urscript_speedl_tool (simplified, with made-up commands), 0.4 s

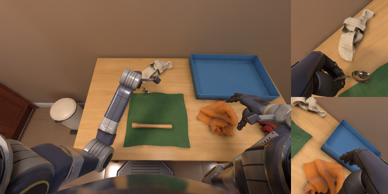R 360 486 204, 0 100 0, 0 0 100, 96, tips 15 -12 123, 21 106 124, 4 106 125, -13 107 122, -28 104 102. L -39 590 409, 0 100 0, -1 0 -100, 0, tips 15 -44 123, 21 -53 125, 4 -52 124, -12 -48 121, -28 -50 109. Base. Head 0 60. Camera 1522, 0 87 50, 100 0 0

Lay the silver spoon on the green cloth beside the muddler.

right: speedl(in_tool([0.000, 0.000, 0.000, 0.00, 0.00, 0.00]), a=5)
right: rq_move(0)
right: set_thumb([0.000, 0.000, 0.000])
right: set_index([0.000, 0.000, 0.000])
right: set_middle([0.000, 0.000, 0.000])
right: set_ring([0.000, 0.000, 0.000])
right: set_little([0.000, 0.000, 0.000])
left: speedl(in_tool([0.083, 0.132, -0.001, 0.01, 0.00, 0.02]), a=5)
left: rq_move(255)
left: set_thumb([-0.003, 0.013, 0.006])
left: set_index([0.001, -0.006, 0.002])
left: set_middle([0.000, -0.003, 0.000])
left: set_ring([0.000, -0.005, 0.000])
left: set_little([0.000, -0.005, 0.001])
set_base([0.000, 0.000, 0.000])
set_head([0.00, 0.00])
